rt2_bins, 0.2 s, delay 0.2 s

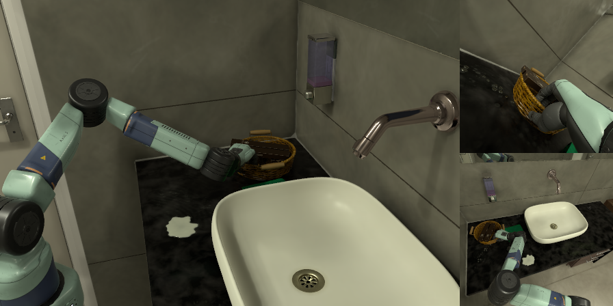R 259 644 38, -4 50 -86, -8 86 50, 0, tips 18 40 123, 23 58 125, 6 50 125, -12 50 122, -26 52 109. Camera 829 -441 729, -44 77 -46, 88 47 -5

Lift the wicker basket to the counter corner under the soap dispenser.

0 128 128 128 128 128 128 253 128 128 128 128 128 128 128 128 128 128 128 128 128 128 128
